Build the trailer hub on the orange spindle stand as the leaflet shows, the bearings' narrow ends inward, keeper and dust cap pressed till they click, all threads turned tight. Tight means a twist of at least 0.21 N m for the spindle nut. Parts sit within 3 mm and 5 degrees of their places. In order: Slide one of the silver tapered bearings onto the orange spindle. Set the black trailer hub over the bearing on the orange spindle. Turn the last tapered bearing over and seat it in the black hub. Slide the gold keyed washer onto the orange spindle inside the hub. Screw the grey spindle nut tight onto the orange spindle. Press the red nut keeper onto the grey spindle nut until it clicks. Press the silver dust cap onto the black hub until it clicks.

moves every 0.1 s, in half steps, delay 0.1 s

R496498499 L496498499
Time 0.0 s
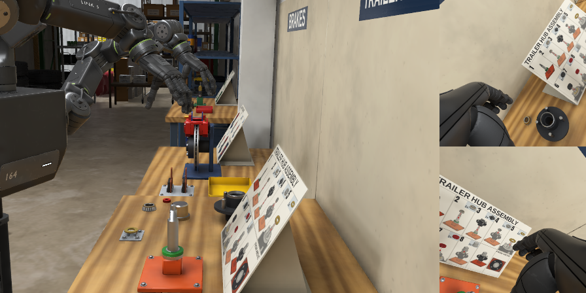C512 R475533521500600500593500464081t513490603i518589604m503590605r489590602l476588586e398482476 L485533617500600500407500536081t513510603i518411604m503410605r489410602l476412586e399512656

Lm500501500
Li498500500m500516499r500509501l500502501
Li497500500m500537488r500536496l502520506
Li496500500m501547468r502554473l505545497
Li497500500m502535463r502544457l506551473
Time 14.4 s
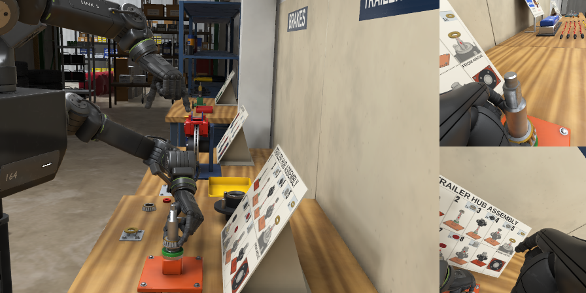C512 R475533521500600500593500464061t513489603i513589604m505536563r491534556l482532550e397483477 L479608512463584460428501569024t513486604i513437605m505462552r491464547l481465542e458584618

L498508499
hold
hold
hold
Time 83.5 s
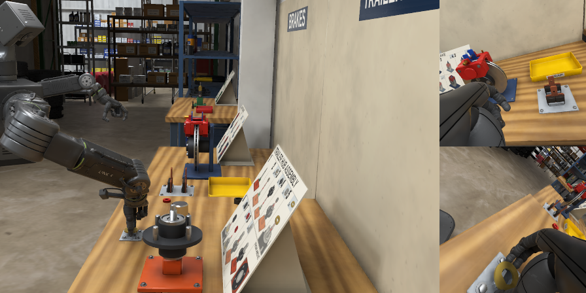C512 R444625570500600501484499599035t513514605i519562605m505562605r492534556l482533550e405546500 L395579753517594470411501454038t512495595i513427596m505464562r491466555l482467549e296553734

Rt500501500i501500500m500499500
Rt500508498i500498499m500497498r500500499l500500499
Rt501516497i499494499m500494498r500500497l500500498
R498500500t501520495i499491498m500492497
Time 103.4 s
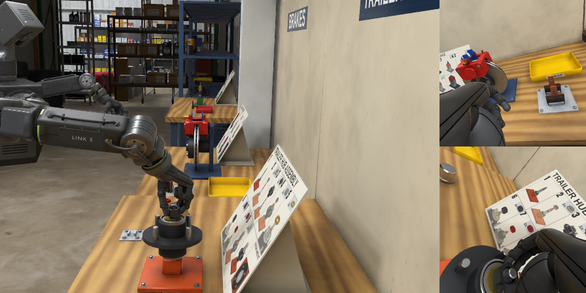C512 R479589512499600499585501553023t512521604i520556605m505557605r492535547l482535543e388535497 L395579753517594470411501454038t512495595i513427596m505464562r491466555l482467549e297553734

R496500496500622498500
R496500500502620496500e510380541
R496498504502616496500t505520493i497485495r500501499
R496498504502620496500
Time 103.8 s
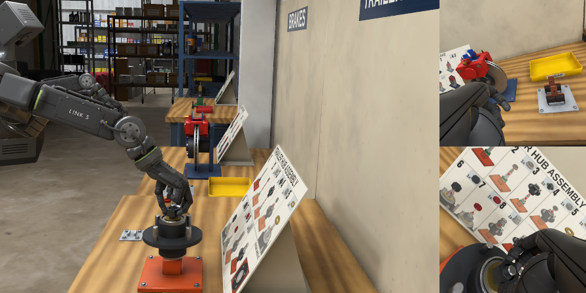C512 R478589511498600500599502489020t511523604i521557605m505555605r492536547l482535543e387518502 L395579753517594470411501454038t512495595i513427596m505464562r491466555l482467549e297553734

R498498502500616496500
R498498502497588494500
R500498502
hold
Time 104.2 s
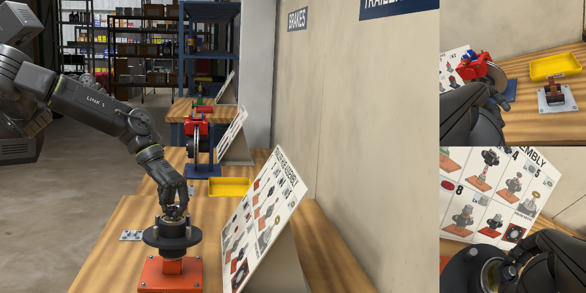C512 R478589511500600500581500441021t511522604i520557605m505555605r492536547l482535543e393515504 L395579753517594470411501454038t512495595i513427596m505464562r491466555l482467549e297553734

hold
hold
hold
Rt505515496i498490497m500494498
Rt501504499i499497499m500498499
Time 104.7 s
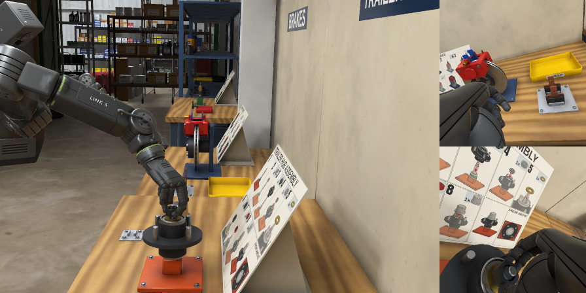C512 R478589511500600499579500439021t511522604i520557605m505554605r492536547l482535543e393515504 L395579753517594470411501454038t512495595i513427596m505464562r491466555l482467549e297553734

Rt500499500i500501500m500501500
Rt500499500i500501500m500501500
Rt501499500i500502500m500502500
Rt501498500i500503500m500502500
Rt501494500i500506500m500507500r500500501l500500501
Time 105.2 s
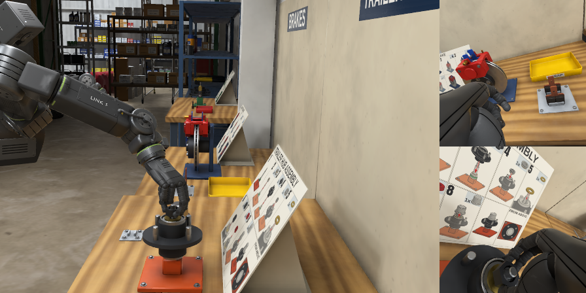C512 R479589511500600499579500439026t510519604i520559605m504557605r492536547l482535543e394515504 L395579753517594470411501454038t512495595i513427596m505464562r491466555l482467549e297553734

Rt502488500i500511500m501514500r500499504l500499503
Rt502485500i500515500m501518500r500497504l501498505
Ri500511500m501512500r500499504l500499503
Rr499501503
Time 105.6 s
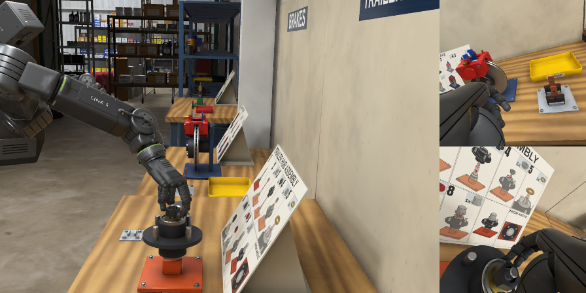C512 R479589512500600499579500439048t512509604i520570606m505570605r492535550l482534546e394515504 L395579753517594470411501454038t512495595i513427596m505464562r491466555l482467549e296553734

Rr500500503l500500501
R498498500502492500500r500500502
R498500500502456502500l500500501
R498500500502418502500r500500501l500500501
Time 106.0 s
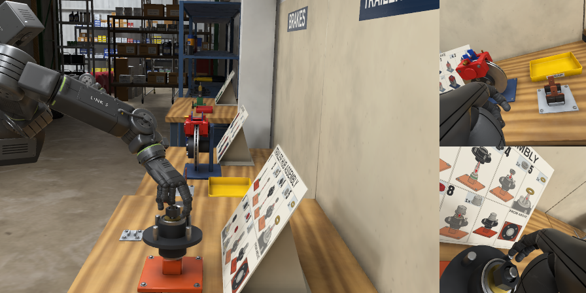C512 R479589512500600500581500441060t513503604i520575605m506575605r492535554l482534548e393515504 L395579753517594470411501454038t512495595i513427596m505464562r491466555l482467549e296553734

R498498500500392500500e463506490
R500496496500384498500
R502496496500382496500r500499501l501500501
R504496498502378496500
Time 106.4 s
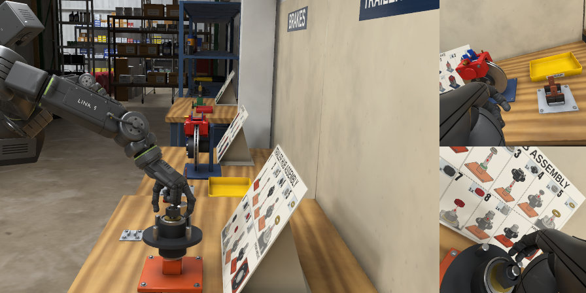C512 R478590512497600500600503492060t513503604i520575605m506575605r492535555l481534549e387519501 L395579753517594470411501454038t512495595i513427596m505464562r491466555l482467549e296553734

R504498502504374496500
R503498506504368496500l500499501
R505496512504392496500
R508496515
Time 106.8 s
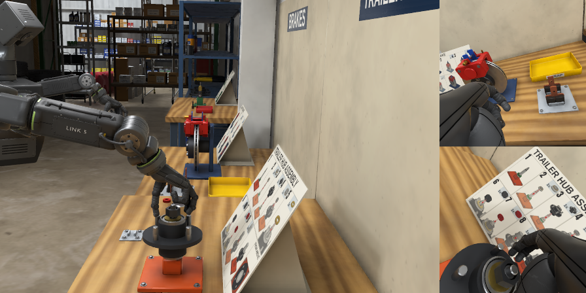C512 R479590511499600500583501556060t513503604i520575605m506575605r492534555l482533550e389537497 L395579752517594470411501454038t512495595i513427596m505464562r491466555l482467549e297553734

R512498519500468498500
R512500519
R510500515
hold
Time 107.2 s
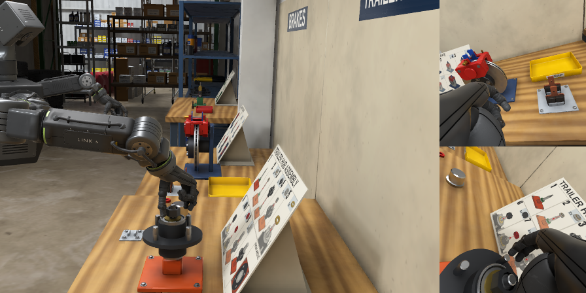C512 R481590514500600500569500572060t513503604i520575605m506575605r492534555l482533550e394539497 L395579753517594470411501454038t512495595i513427596m505464562r491466555l482467549e297553734

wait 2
Rt500501501
hold
R498500500
R498500502
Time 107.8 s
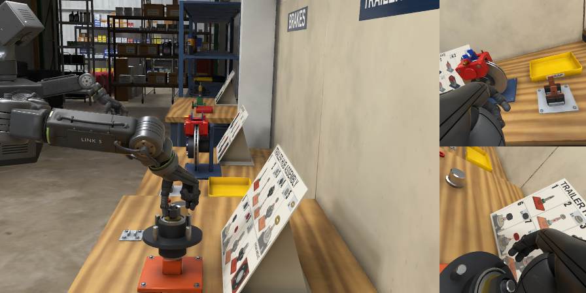C512 R482590515500600500569500572061t513502605i520575605m506575605r492534555l482533550e394539498 L395579753517594470411501454038t512495595i513427596m505464562r491466555l482467549e297553734

hold
hold
Rt500502500
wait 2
R497498514
R497498528t500503500
R500498536
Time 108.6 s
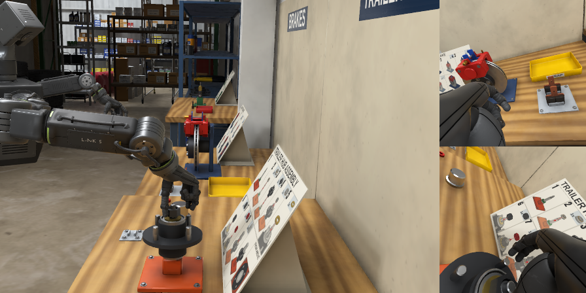C512 R481590516500600500569500572062t512501604i520575605m506575605r492534555l482533550e394539498 L395579753517594470411501454038t512495595i513427596m505464562r491466555l482467549e297553734

R506498538
R517498530t501508500
R528500519t499509500
R534500502t497510500
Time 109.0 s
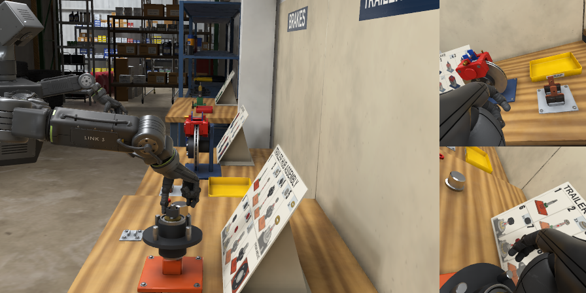C512 R482590521500600500569500572063t516500604i520575605m506575605r492534555l482533550e396539498 L395579753517594470411501454038t512495595i513427596m505464562r491466555l482467549e297553734

R535500486
R527500473t493504500
R518500464t491499500
R504500461t491495500
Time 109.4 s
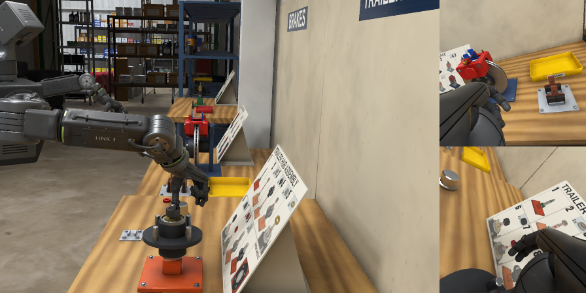C512 R488590521500600500569500572050t516513604i520575605m506575605r492534555l482533550e401540499 L395580753517594470411501454038t512495595i513427596m505464562r491466555l482467549e296553734

R490500463t493491500
R475500474t496489500
R467500487t500488500
R462500504t504489500
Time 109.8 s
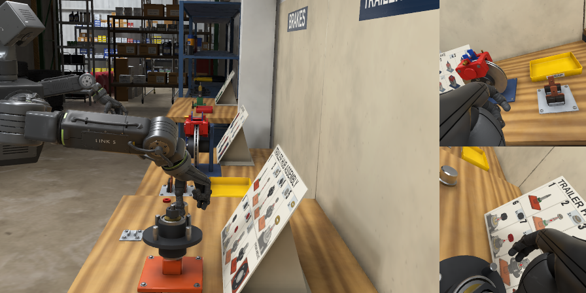C512 R488590516500600500569500572053t506510604i520575605m506575605r492534555l482533550e400540499 L395579753517594470411501454038t512495595i513427596m505464562r491466555l482467549e296553734

R463498516t507491500
R471498527t509495500
R481496534t511499501
R498498534t510503501
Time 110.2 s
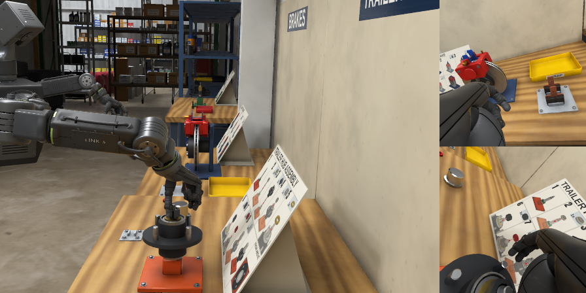C512 R482590517500600500569500572068t508495603i520575605m506575605r492534555l482533550e394538498 L395579752517594470411501454038t512495595i513427596m505464562r491466555l482467549e297553734

R513498531t507506501
R526498517t503508501
R532500503t500508501
R533500487t497509501
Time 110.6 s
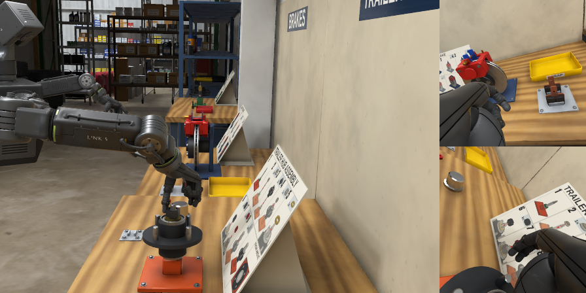C512 R484590522500600500569500572065t520498604i520575605m506575605r492534555l482533550e397539498 L395579753517594470411501454038t512495595i513427596m505464562r491466555l482467549e297553734

R528500475
R519500466t490505500
R506500461t488500500
R490502463t488495499
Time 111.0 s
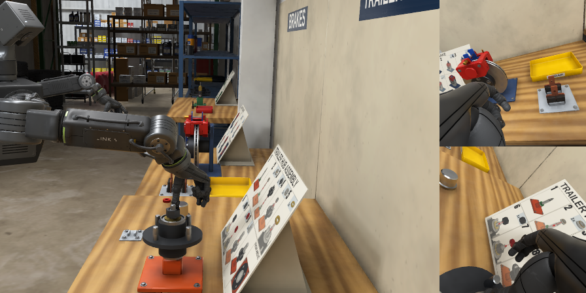C512 R488590520500600500569500572050t521513605i520575605m506575605r492534555l482533550e401540499 L395580753517594470411501454038t512495595i513427596m505464562r491466555l482467549e296553734

R477502470t489490499
R466502483t493486499
R460500500t499484499
R463498516t504487500
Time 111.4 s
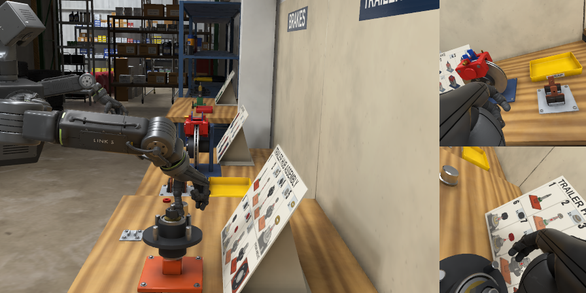C512 R486590515500600500569500572055t504508603i520575605m506575605r492534555l482533550e397539498 L395579752517594470411501454038t512495595i513427596m505464562r491466555l482467549e296553734

R471498527t507491500
R483498534t510497501
R498498536t511501501
R513498529t509505501
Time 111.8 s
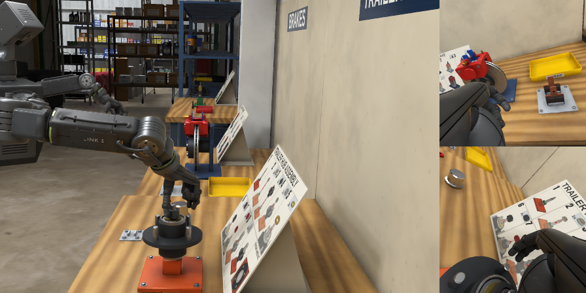C512 R482590518500600500569500572068t506494603i520575605m506575605r492534555l482533550e394538498 L395579752517594470411501454038t512495595i513427596m505464562r491466555l482467549e297553734

R524498520t505507501
R530498503t501508501 L500500500
R533498489t497508501
R528500475t494507501
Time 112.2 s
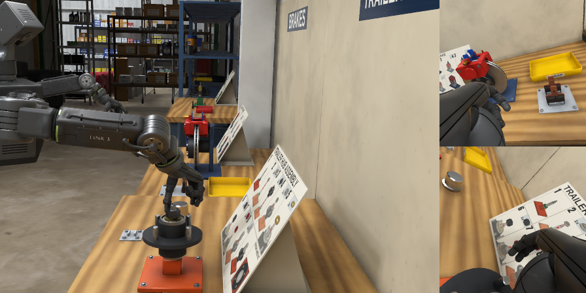C512 R485590522500600500569500572064t522499604i520575605m506575605r492534555l482533550e399539499 L395579753517594470411501454038t512495595i513427596m505464562r491466555l482467549e297553734

R521500466t493505501
R506502461t490500500
R492502461t489495500
R477502470t486490499
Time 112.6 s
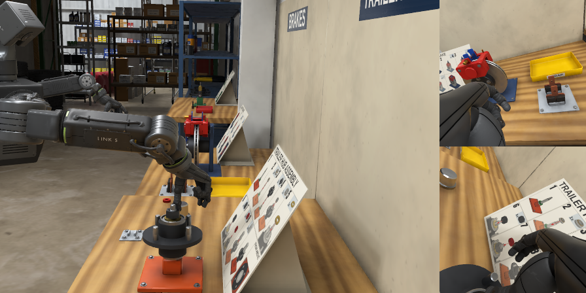C512 R489590519500600500569500572050t522513605i520575605m506575605r492534555l482533550e401540499 L395580753517594470411501454038t512495595i513427596m505464562r491466555l482467549e296553734

R466502481t488485499
R460502498t494481499
R461500514t501482499
R471498527t506488499
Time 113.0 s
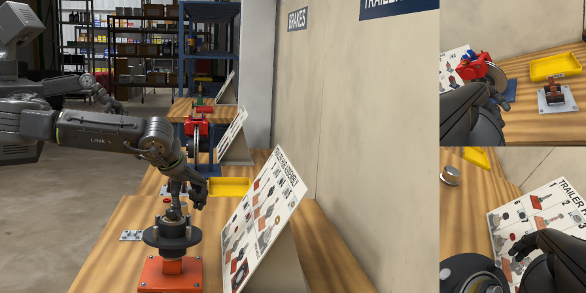C512 R484590515500600500569500572060t501503603i520575605m506575605r492534555l482533550e396539498 L395579752517594470411501454038t512495595i513427596m505464562r491466555l482467549e296553734

R483498534t509494500
R500498534t511500501
R513498529t510504502
R524498518t507507502
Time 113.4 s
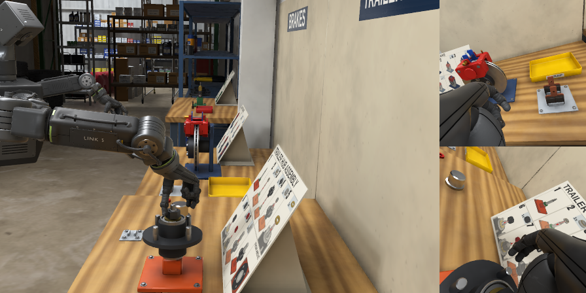C512 R482590520500600500569500572071t511492602i520575605m506575605r492534555l482533550e395538498 L395579752517594470411501454038t512495595i513427596m505464562r491466555l482467549e297553734

R532498503t503510501
R533498489t499510500
R530500475t495509500
R521500466t493505500
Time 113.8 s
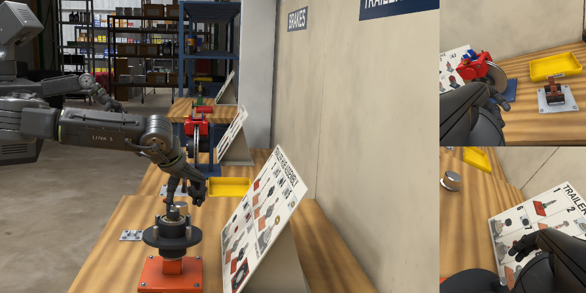C512 R486590522500600500569500572061t524502603i520575605m506575605r492534555l482533550e400539499 L395580753517594470411501454038t512495595i513427596m505464562r491466555l482467549e296553734

R508502459t491501501
R490502463t489496501
R475502468t487492500
R459502476t487487500
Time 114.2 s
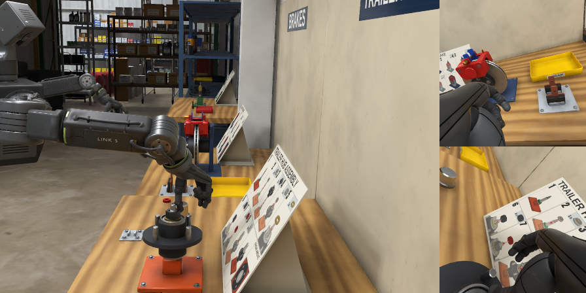C512 R489590518500600500569500572047t519516604i520575605m506575605r492534555l482533550e401540499 L395580753517594470411501454038t512495595i513427596m505464562r491466555l482467549e296553734

R450502483t493482500
R457500490t501481500
Rt506486500
Rt507496500
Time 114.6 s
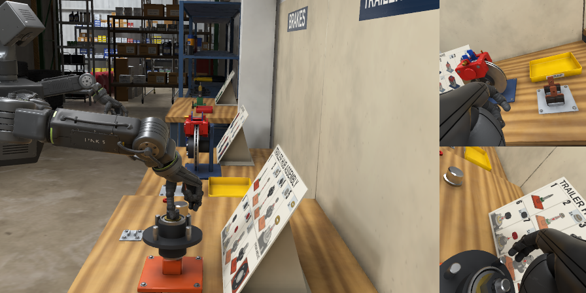C512 R482590514500600500569500572061t504502603i520575605m506575605r492534555l482533550e395538498 L395579752517594470411501454038t512495595i513427596m505464562r491466555l482467549e296553734

R498500502t506503501
Rt504505501
Rt502504501
hold
